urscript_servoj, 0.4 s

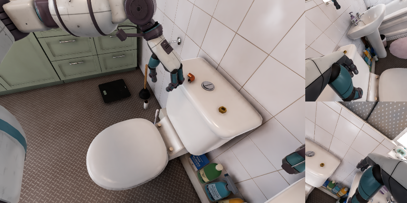R joints 147 28 -82 124 -103 98 -86, 599 54 578, 0 0 -100, 100 0 0, 119, tips 21 -14 152, 30 130 154, 6 130 155. L joints -2 79 45 126 99 -67 -28, 537 424 375, 2 7 -100, -60 80 4, 46, tips 21 -25 153, 30 -91 155, 6 -91 155. Torso joints 272. Camera 325 83 749, 30 55 -78, 92 -38 8
servoj([2.5582, 0.4918, -1.4299, 2.1629, -1.7907, 1.7144, -1.5051]) # right
rq_move(0) # right
set_thumb([0.021, -0.014, 0.152]) # right
set_index([0.030, 0.130, 0.154]) # right
set_middle([0.006, 0.130, 0.155]) # right
servoj([-0.0423, 1.3778, 0.7918, 2.1939, 1.7233, -1.1729, -0.4801]) # left
rq_move(156) # left
set_thumb([0.021, -0.025, 0.153]) # left
set_index([0.030, -0.091, 0.155]) # left
set_middle([0.006, -0.091, 0.155]) # left
set_torso([0.272])

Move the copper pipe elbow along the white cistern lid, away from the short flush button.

servoj([2.5573, 0.4929, -1.4295, 2.1626, -1.7902, 1.7133, -1.5057]) # right
servoj([-0.0184, 1.6228, 0.7193, 2.0120, 1.7831, -1.0085, -0.3616]) # left
set_thumb([0.021, -0.025, 0.154]) # left
